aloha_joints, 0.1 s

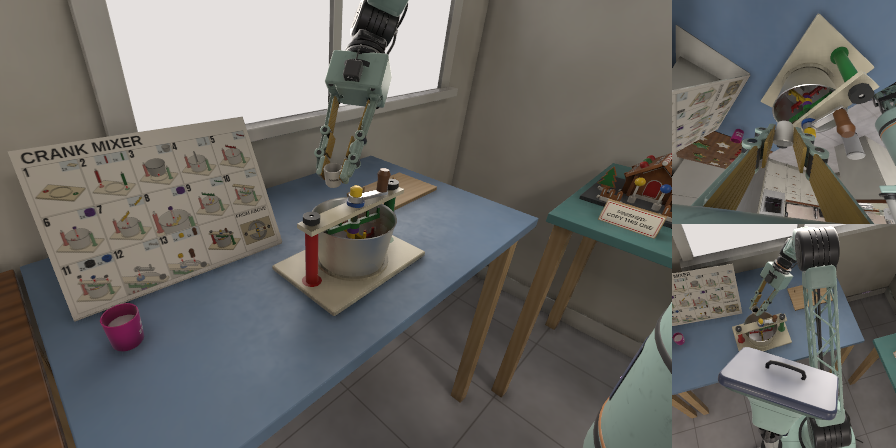R joints -11 43 104 37 65 30, 627 311 205, -47 47 -75, -70 -72 -1, 35. Torso joints 150. Base. Camera -10 607 488, 78 -37 -51, -41 -91 3
[-0.200, 0.747, 1.809, 0.654, 1.141, 0.517, 0.20, 0.150, 0.000, 0.000, 0.000]

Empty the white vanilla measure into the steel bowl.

[-0.184, 0.770, 1.795, 0.626, 1.134, 0.508, 0.17, 0.150, 0.000, 0.000, 0.000]
